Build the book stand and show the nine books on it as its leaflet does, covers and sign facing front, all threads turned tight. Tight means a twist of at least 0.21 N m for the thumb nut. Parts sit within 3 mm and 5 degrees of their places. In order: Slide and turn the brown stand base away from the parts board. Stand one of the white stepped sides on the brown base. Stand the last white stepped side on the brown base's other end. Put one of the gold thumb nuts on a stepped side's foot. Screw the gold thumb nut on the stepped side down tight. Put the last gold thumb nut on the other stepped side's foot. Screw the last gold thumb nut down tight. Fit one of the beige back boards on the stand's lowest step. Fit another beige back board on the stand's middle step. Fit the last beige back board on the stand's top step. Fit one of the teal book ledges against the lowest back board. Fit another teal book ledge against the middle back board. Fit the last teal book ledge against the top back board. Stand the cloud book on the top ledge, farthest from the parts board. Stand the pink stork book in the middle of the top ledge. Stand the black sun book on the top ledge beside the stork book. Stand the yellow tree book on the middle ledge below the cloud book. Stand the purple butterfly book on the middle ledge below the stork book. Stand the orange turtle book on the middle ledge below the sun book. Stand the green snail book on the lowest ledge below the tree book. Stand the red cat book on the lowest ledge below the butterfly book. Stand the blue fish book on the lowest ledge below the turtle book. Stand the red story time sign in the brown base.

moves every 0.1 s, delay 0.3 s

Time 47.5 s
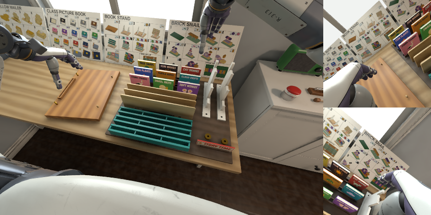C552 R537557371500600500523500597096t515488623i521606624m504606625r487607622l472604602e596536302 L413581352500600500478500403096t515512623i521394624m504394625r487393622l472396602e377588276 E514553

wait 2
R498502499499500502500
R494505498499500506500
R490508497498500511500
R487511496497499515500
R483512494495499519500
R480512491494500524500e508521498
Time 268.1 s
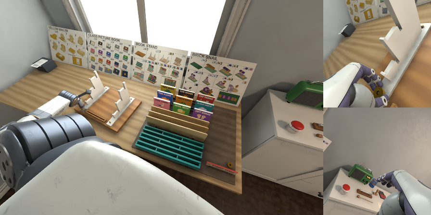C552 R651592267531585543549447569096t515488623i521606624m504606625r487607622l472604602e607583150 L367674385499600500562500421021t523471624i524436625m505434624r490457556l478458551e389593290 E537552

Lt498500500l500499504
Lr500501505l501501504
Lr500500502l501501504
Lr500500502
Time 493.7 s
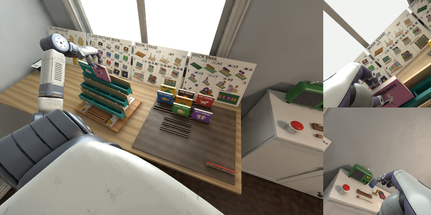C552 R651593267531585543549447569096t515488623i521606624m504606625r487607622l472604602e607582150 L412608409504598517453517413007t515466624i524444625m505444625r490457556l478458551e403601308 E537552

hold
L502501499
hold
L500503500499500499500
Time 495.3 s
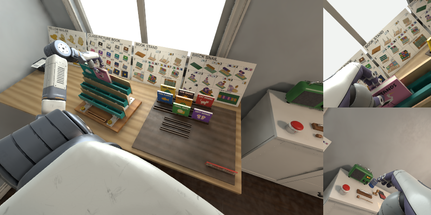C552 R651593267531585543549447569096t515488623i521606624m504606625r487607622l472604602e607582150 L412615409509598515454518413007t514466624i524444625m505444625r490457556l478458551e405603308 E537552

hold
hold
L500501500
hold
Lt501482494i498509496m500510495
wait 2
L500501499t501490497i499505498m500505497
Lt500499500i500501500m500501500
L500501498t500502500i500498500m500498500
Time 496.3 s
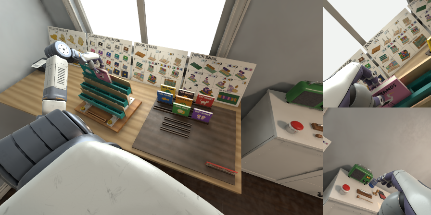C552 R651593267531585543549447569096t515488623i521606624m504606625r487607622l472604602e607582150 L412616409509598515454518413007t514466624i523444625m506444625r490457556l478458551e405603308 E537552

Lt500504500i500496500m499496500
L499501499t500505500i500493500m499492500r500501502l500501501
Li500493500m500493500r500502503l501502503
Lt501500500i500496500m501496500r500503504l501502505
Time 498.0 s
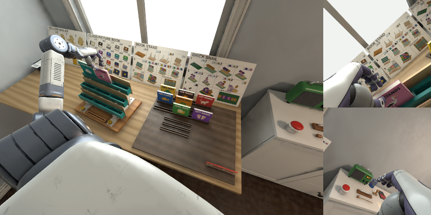C552 R651593267531585543549447569096t515488623i521606624m504606625r487607622l472604602e607582150 L412608409509598516454518413020t515471624i523436625m506436625r490460566l479460559e403601309 E537552

L553508500500498500500t500502500m500498500
L558516500500498500500
L559518500
L559519500500498499500
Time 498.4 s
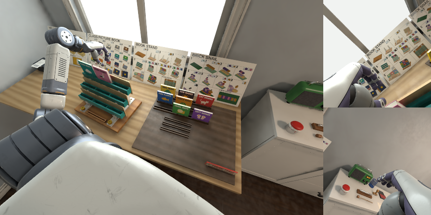C552 R651593267531585543549447569096t515488623i521606624m504606625r487607622l472604602e607582150 L425602409508598516456518412024t515473624i523434625m506434625r490460566l478461560e404600311 E537552

L558519500500498499500
L558519500500498499500
L559519500501498500500
L559519500501498500500
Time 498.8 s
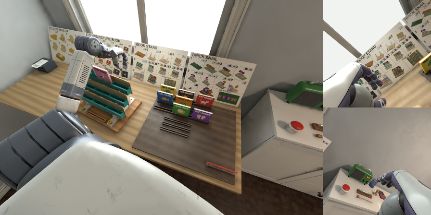C552 R651593267531585543549447569096t515488623i521606624m504606625r487607622l472604602e607582150 L449609409508598516458517411025t515473624i523434625m506433625r490460566l478461560e409604313 E537552

L558518500
L558518500500498500500
L557518500500498500500
L558519500500498499500
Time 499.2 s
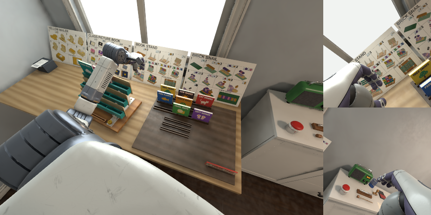C552 R651593267531585543549447569096t515488623i521606624m504606625r487607622l472604602e607582150 L472617410507598516460518410025t515473624i523434625m506433625r490460566l478461560e419609316 E537552

L558519500501498499500
L558519500501498500500
L559519499500498500500
L558518500500498500500
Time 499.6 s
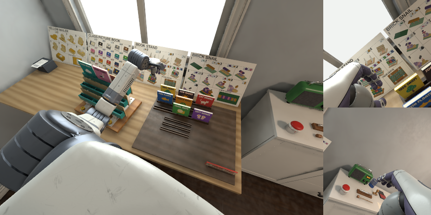C552 R651593267531585543549447569096t515488623i521606624m504606625r487607622l472604602e607582150 L495625410507598516463518409025t515473624i523434625m506433625r490460566l478461560e433614321 E537552

L558519500
L557520500501498500500
L555524499501498500500
L546531499501498500500
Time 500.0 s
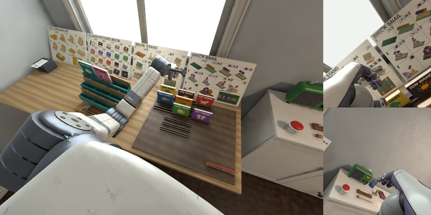C552 R651593267531585543549447569096t515488623i521606624m504606625r487607622l472604602e607582150 L518632411507598517465518408025t515473624i523434625m506433625r490460566l478461560e451617323 E537552

L536538499
L519536500
L507527500
L500515500
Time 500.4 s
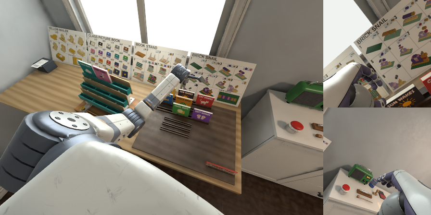C552 R651593267531585543549447569096t515488623i521606624m504606625r487607622l472604602e607582150 L539643411506598517468518407025t515473624i523434625m506433625r490460566l478461560e469617323 E537552

L499506500
hold
hold
L500500500
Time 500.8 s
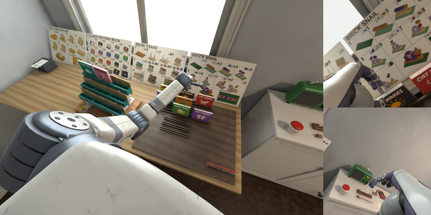C552 R651593267531585543549447569096t515488623i521606624m504606625r487607622l472604602e607582150 L542652411506598518468519407025t515473624i523434625m506433625r490460566l478461560e473618321 E537552

hold
L500499501
hold
hold
hold
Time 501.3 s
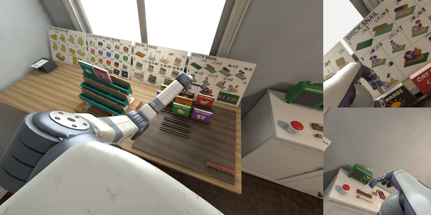C552 R651593267531585543549447569096t515488623i521606624m504606625r487607622l472604602e607582150 L542652411506598518468519407025t515473624i523434625m506433625r490460566l478461560e473618321 E537552

L500507500500499500500
L499514500
L500518500
L500516500t500495500i500504500m500505500
L500515500
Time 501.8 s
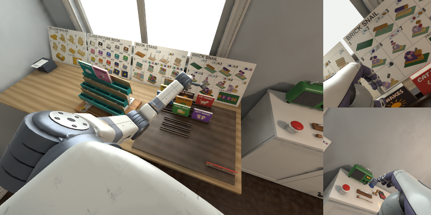C552 R651593267531585543549447569096t515488623i521606624m504606625r487607622l472604602e607582150 L542652411506598518468519407025t515473624i523434625m506433625r490460566l478461560e473618321 E537552

L500512500t500495500i500504500m500505500
L500507500t500496500i500504500m500505500
Lt500496500i500504500m500505500
Lt500496500i500504500m500505500
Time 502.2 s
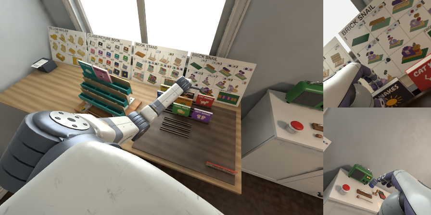C552 R651593267531585543549447569096t515488623i521606624m504606625r487607622l472604602e607582150 L542659411506598518468519407018t515470624i523437625m506437625r490460566l478461560e474619320 E537552

Lt500501500i500505500m500501500
Li500505500
Lt500492498i500502499m500504498r500500499l501500499
Lt501483495i499503498m499507497r500500497l501500497
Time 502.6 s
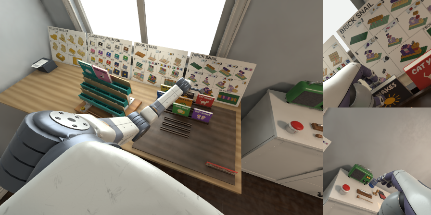C552 R651593267531585543549447569096t515488623i521606624m504606625r487607622l472604602e607582150 L542661411506598518468519407010t515466625i524441625m506441626r490460566l478461560e474619320 E537552

Lt502478493i498506497m499509496
Lt502481493i498508497m499510496r500500497l501500497
Lr500500497l501499497
Li499509497m500511495
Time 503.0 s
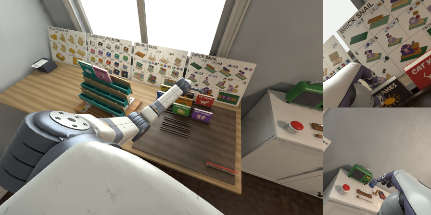C552 R651593267531585543549447569096t515488623i521606624m504606625r487607622l472604602e607582150 L542661411506598518468519407008t515465624i524442625m506442625r490460565l479461559e474619320 E537552

Lr500500497l500500498
Ll500500498
L500495500r500499497l500500498
L500485500
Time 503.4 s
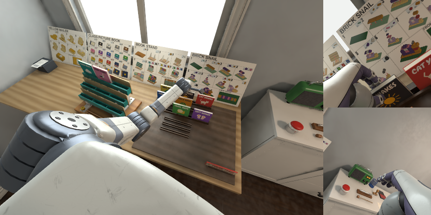C552 R651593267531585543549447569096t515488623i521606624m504606625r487607622l472604602e607582150 L542661411506598518468519407007t515464624i524442625m507442626r490460561l479460555e474619320 E537552

L500472500r500499498l500499498
L500460500
L499452500
L497448499r499499499l500499499
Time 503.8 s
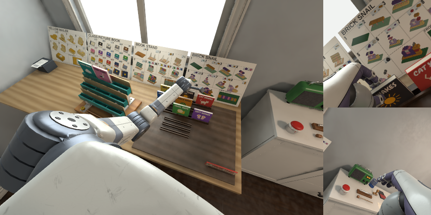C552 R651593267531585543549447569096t515488623i521606624m504606625r487607622l472604602e607582150 L542658411506598518468519407007t515465624i524443625m507443626r490459558l479460553e474619320 E537552

L492452498
L486457498
L477463497500501500500
L467464495
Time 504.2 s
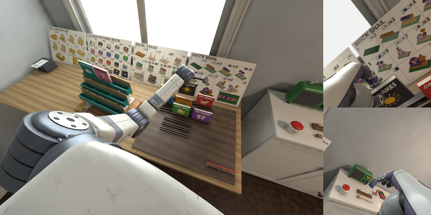C552 R651593267531585543549447569096t515488623i521606624m504606625r487607622l472604602e607582150 L541639411506598518469519407007t516465624i524443625m507443626r490458556l478459551e473617322 E537552

L458467493499502501500
L452470492499502501500
L447475491499502501500
L446478491499502501500
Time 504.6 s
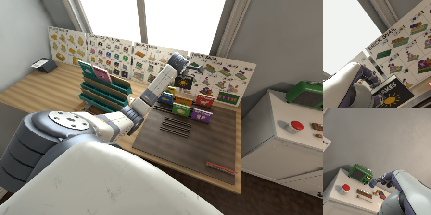C552 R651593267531585543549447569096t515488623i521606624m504606625r487607622l472604602e607582150 L531624409506598519468520407007t516465624i524443625m507443626r490458556l478459551e467616325 E537552

L445479491499502501500
L445479491499502501500
L445480491499502501500
L445480491500503501500
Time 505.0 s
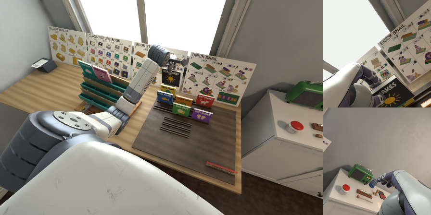C552 R651593267531585543549447569096t515488623i521606624m504606625r487607622l472604602e607582150 L511613405506598518465518408007t516465624i524443625m507443626r490458556l478459551e453616325 E537552

L445480491
L445479491500502501500
L445479491499502501500
L446479491499502501500
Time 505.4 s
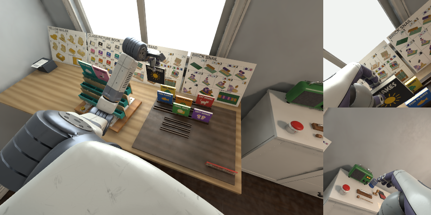C552 R651593267531585543549447569096t515488623i521606624m504606625r487607622l472604602e607582150 L489606401505598517461518410007t516465624i524443625m507443626r490458556l478459551e437614322 E537552

L446480491499502501500
L445482491499502501500
L445488491499502501500
L444497491500502501500
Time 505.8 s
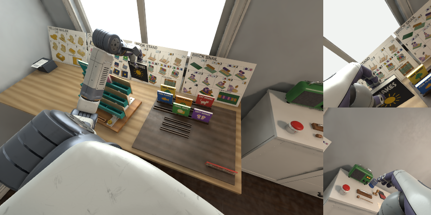C552 R651593267531585543549447569096t515488623i521606624m504606625r487607622l472604602e607582150 L467597397505598517459517410007t516465624i524443625m507443626r490458556l478459551e424611318 E537552

L451512492500502501500
L463529494
L478535496499501501500
L490532498
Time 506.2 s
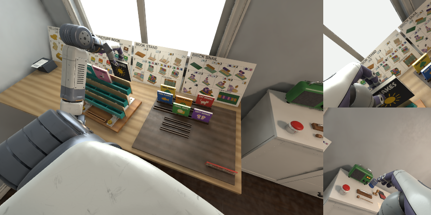C552 R651593267531585543549447569096t515488623i521606624m504606625r487607622l472604602e607582150 L445594393504598517456517412007t516465624i524443625m507443626r490458556l478459551e415609313 E537552

L497520500
L500509500
hold
hold
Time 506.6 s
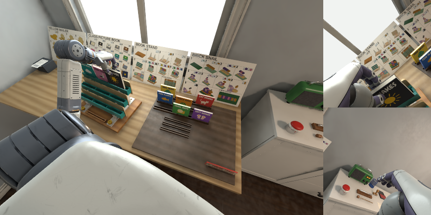C552 R651593267531585543549447569096t515488623i521606624m504606625r487607622l472604602e607582150 L437606391504599516455516412007t516465624i524443625m507443626r490458556l478459551e415615303 E537552

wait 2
L501500501
L502501503501500500500
L503501505
L503501505501500500500
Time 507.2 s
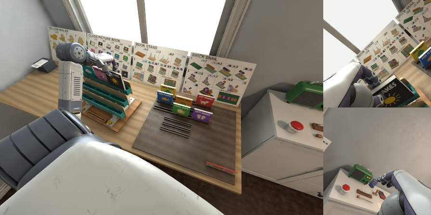C552 R651593267531585543549447569096t515488623i521606624m504606625r487607622l472604602e607582150 L437607391504599516455516412007t516465624i524443625m507443626r490458556l478459551e415616302 E537552

L503501505
L502501504501501501500
L503501504
L503500504502500501500
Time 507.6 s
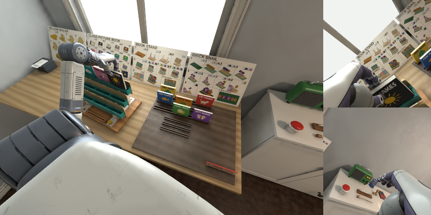C552 R651593267531585543549447569096t515488623i521606624m504606625r487607622l472604602e607582150 L438608393504599517455517412007t516465624i524443625m507443626r490458556l478459551e416616303 E537552

L503501503
L501502502501500500500
L500504501
L500504500
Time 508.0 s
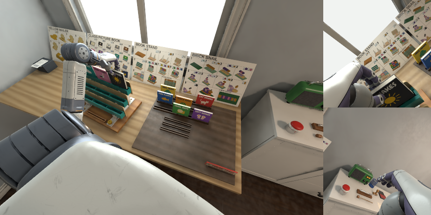C552 R651593267531585543549447569096t515488623i521606624m504606625r487607622l472604602e607582150 L439608395502598518454517413007t516465624i524443625m507443626r490458556l478459551e416615303 E537552

hold
L501501499
L502501499
L502501499
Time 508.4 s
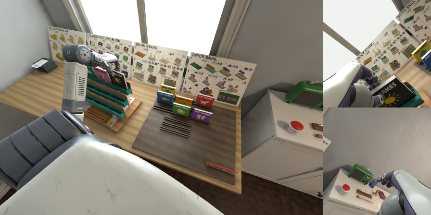C552 R651593267531585543549447569096t515488623i521606624m504606625r487607622l472604602e607582150 L439610395503598519454518413007t516465624i524443625m507443626r490458556l478459551e416616303 E537552

L501502499
L499503500499500499500
L498505501499500498500
L498505501499500498500
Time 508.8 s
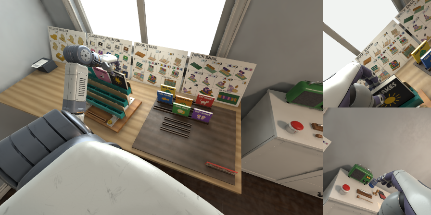C552 R651593267531585543549447569096t515488623i521606624m504606625r487607622l472604602e607582150 L439610395503598519454518413007t516465624i524443625m507443626r490458556l478459551e417616302 E537552

L498506501
L498505501499500499500
L499506501
L499506501500500498500
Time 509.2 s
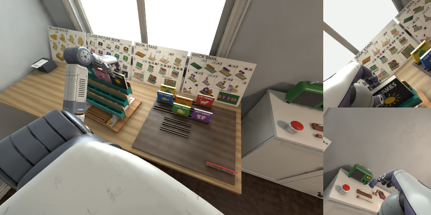C552 R651593267531585543549447569096t515488623i521606624m504606625r487607622l472604602e607582150 L439612395505598518454518413007t516465624i524443625m507443626r490458556l478459551e417617302 E537552

L499506500
L499505500
L499504500
L500503500499500500500
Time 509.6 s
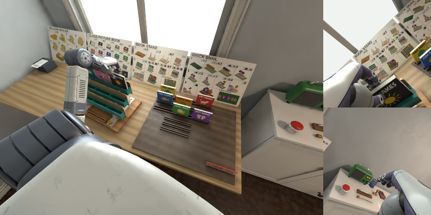C552 R651593267531585543549447569096t515488623i521606624m504606625r487607622l472604602e607582150 L438615396507598517455518413007t516465624i524443625m507443626r490458556l478459551e417618301 E537552

hold
Lt502483494m498511494r500499500
hold
Li498508497m499510495
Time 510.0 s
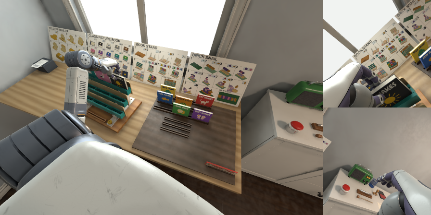C552 R651593267531585543549447569096t515488623i521606624m504606625r487607622l472604602e607582150 L438616396507598517455518413007t516465624i524443625m507443626r490458556l478459551e418618301 E537552

L500501500t501492498i499503499m500505498
L499501499t501500500i500499500m501500500r500501500
Lt500502500i500497500m500497500
L499501499t500504500i500496500m500496500
Lt500505500i500494500m500493500r500501502l500501501
Li500496500m500495500r500501504l501502505
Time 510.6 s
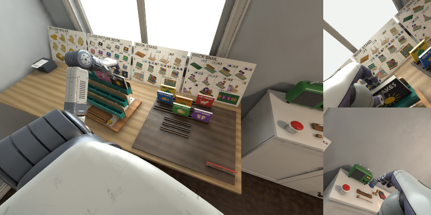C552 R651593267531585543549447569096t515488623i521606624m504606625r487607622l472604602e607582150 L438616396507598516455518413009t516466625i524442625m507443625r490458556l478459551e418618301 E537552

Lt500501500l500501504
Lr500501506l501501506
hold
Lr500500504l501500504
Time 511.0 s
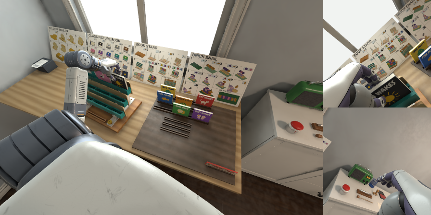C552 R651593267531585543549447569096t515488623i521606624m504606625r487607622l472604602e607582150 L438616395507598516455517413020t516471625i524436625m507436625r490459558l478460552e418618300 E537552

Lr500500502l500500502
L500497500r500500502
L500488499r500500501
L500477500
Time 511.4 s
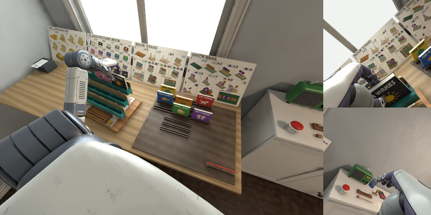C552 R651593267531585543549447569096t515488623i521606624m504606625r487607622l472604602e607582150 L438616395507598516455518413020t516471625i524436625m507435625r490460564l479461559e418618300 E537552

L502469501
L507467502t499503500i500497500m500498500
L521472507500499500500
L535485512500498500500i500498500e510494522
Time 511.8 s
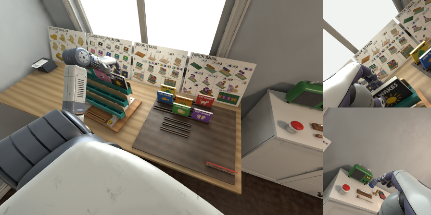C552 R651593267531585543549447569096t515488623i521606624m504606625r487607622l472604602e607582150 L438612395507598516455518413020t516470625i524436625m507435625r490460566l479461560e417617302 E537552

L547502516500497500500e519501518
L550518517500497499500
L551527518500497499500
L550531517501497499500
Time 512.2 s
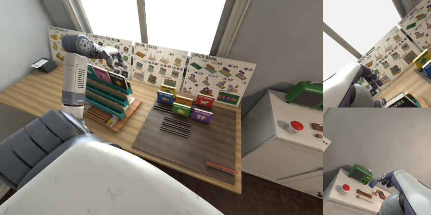C552 R651593267531585543549447569096t515488623i521606624m504606625r487607622l472604602e608582150 L445601398507598516456518412025t515473625i524433625m507433625r490460566l479461560e417612311 E537552

L549531517501497500500
L550532516
L550531517501497499500
L550532517501497499500
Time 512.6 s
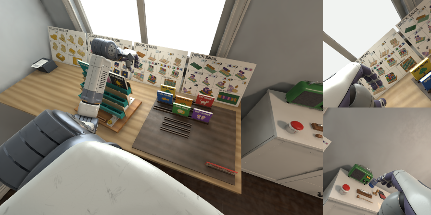C552 R651593267531585543549447569096t515488623i521606624m504606625r487607622l472604602e607582150 L465610405506598517460518410025t515473625i524433625m507433625r490460566l479461560e426615315 E537552

L550532517501497499500
L549532516501497500500
L548535516500497499500
L545538515
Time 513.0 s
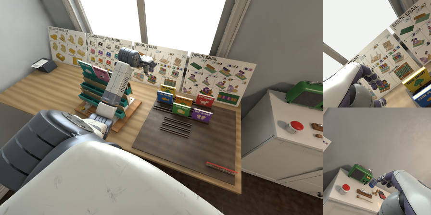C552 R651593267531585543549447569096t515488623i521606624m504606625r487607622l472604602e607582150 L485623412506598517463518409025t515473625i524433625m507433625r490460566l479461560e439618318 E537552

L537542513501498500500
L527543509501498500500
L515538505
L505528502
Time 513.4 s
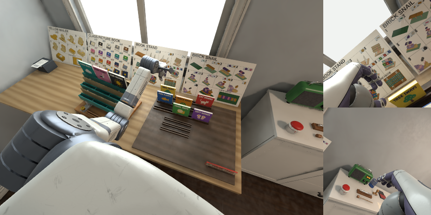C552 R651593267531585543549447569096t515488623i521606624m504606625r487607622l472604602e607582150 L504636419506598517466518408025t515473625i524433625m507433625r490460566l479461560e454619320 E537552

L500516500
hold
hold
hold
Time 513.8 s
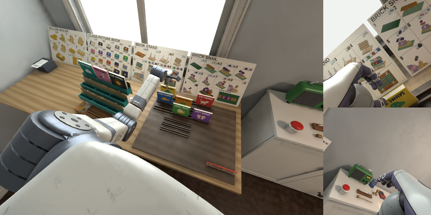C552 R651593267531585543549447569096t515488623i521606624m504606625r487607622l472604602e607582150 L511651422506598518468519407025t515473625i524433625m507433625r490460566l479461560e460620320 E537552

L500506500
L499513501
L499518500
L499517500t500493500i500505500m500505500
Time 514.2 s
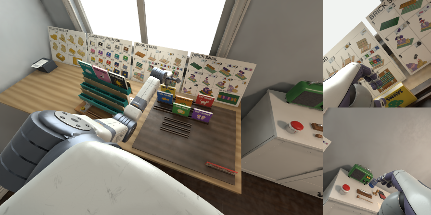C552 R651593267531585543549447569096t515488623i521606624m504606625r487607622l472604602e607582150 L511652422506598518468519407025t515473625i524433625m507433625r490460566l479461560e461621319 E537552

L500515500
L500511500t500494500i500505500m500505500
L501507500t500495500i500505500m500505500
Lt500495500i500505500m500505500
